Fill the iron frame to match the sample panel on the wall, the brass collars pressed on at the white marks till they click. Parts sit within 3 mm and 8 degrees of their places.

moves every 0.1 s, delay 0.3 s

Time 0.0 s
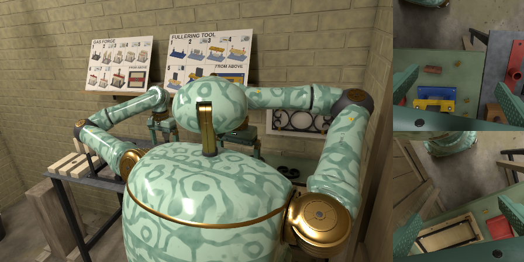C525 R525609425501600500416500554110e592558398 L457621484501600501416500554110e391586459

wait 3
Re500498500 Le499496499
Re500496500 Le499493498
R500501499e500495500 L500500499e498492498
Re501495500 Le498491498
R500500499e500494500 Le498489497
Re500493500 Le498488497
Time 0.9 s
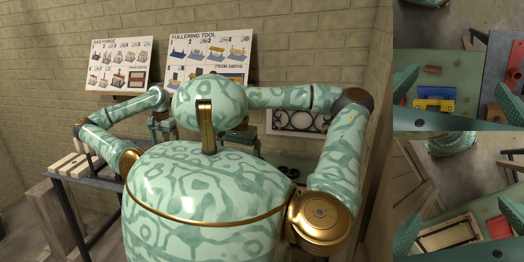C525 R525609425501600500416500554110e592557398 L457621485500600501416500554110e391583458

R499500499e500492500 L500500499e498486497
Re500492500 Le498485497
Re500493500 L499500499e498486498
Re500492500 Le499486498
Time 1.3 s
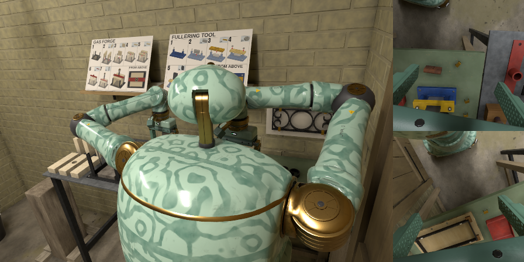C525 R525609425501600500416501555110e591554398 L457621484500600501416500554110e390577457

R500500499e500492500 Le499484499
Re500491500 Le499482499
R499499499e499490500 Le500480499
Re499491500 Le500480499
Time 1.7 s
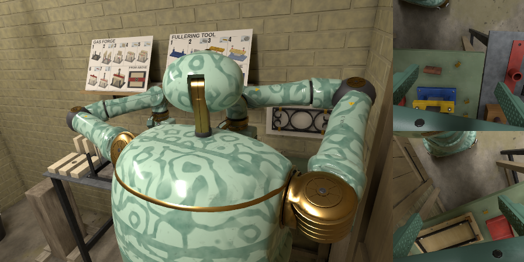C525 R525610425501600500416501555110e591550398 L457622484500600501416500555110e390571456

Re500492500 Le500483500
Re500491500 Le501482500
Re499491500 L499499499e501480500
R499499499e499492500 Le501481501
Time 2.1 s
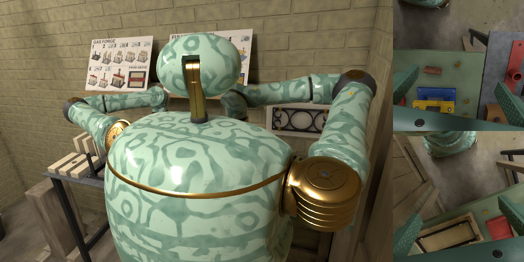C525 R525610425501600500416501555110e591547398 L457622484501600501416500555110e390564456

R499499499e499491500 Le502481502
Re499491500 Le503480502
Re500493500 Le503484502
R500499499e500495500 Le502490501
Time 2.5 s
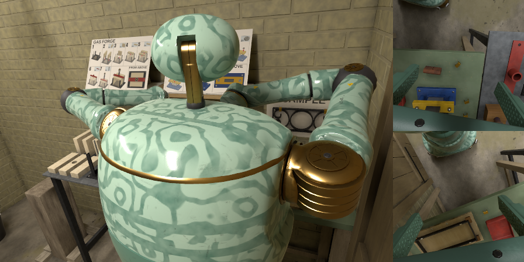C525 R525610425501600500416501555110e590543398 L457622484501600501416500555110e390555456

Re500496499 L500498499e501492501
Re501498499 Le501495501
hold
hold
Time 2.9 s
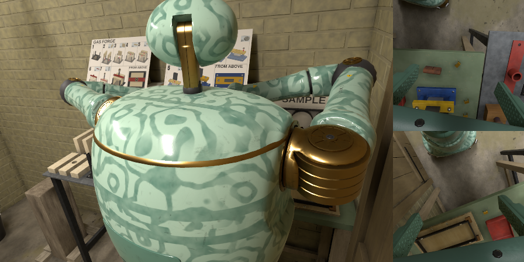C525 R525610425501600500416501555110e590540399 L457622484501600501416500555110e392547457

hold
hold
B500500501
B502502507
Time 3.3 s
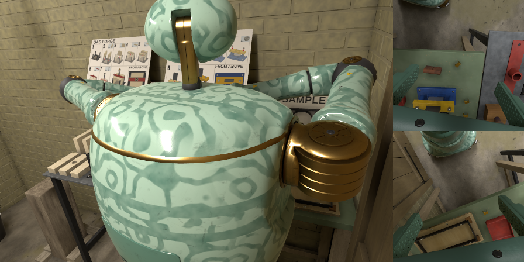C525 R525610425501600500416501555110e590540399 L457621484501600501416500555110e392546457

B506504517
B509506526
B511509535
B514511544
B517513553
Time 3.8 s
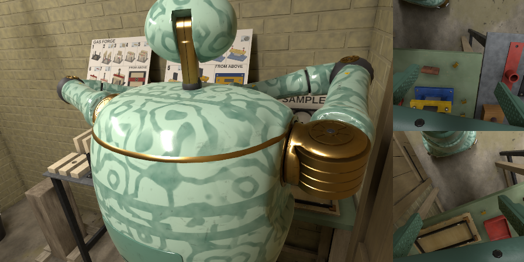C525 R523609426501600501415501552110e589540403 L454621484501600501415500553110e389546456

B519515560
B521517565
B522519570
R499499500 B523520574
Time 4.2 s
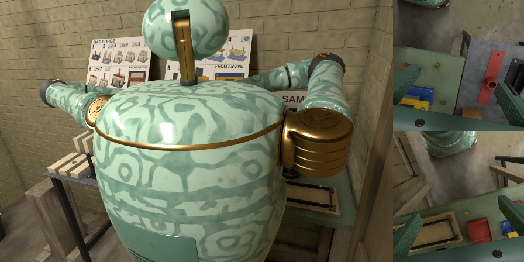C525 R513609438501600501409501541110e581540423 L437621486501600501409500541110e377546450

R499499499500500500500 B524520577
B525520579
B525521579
B524521578
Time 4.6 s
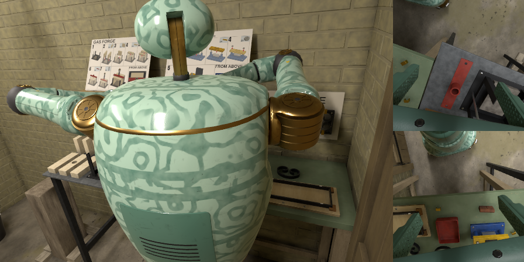C525 R491609455501600501402501517110e558540461 L406621484501600501402500518110e354547431

B523520575
B523518572
B521517567
B519516561
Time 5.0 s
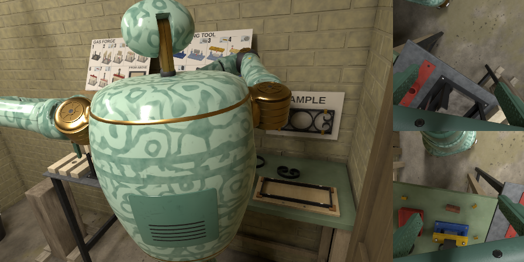C525 R469609466501600501400501496110e537540482 L380621475500600501400500496110e342547415

B518514554
B515512547
B512510539
B510507529
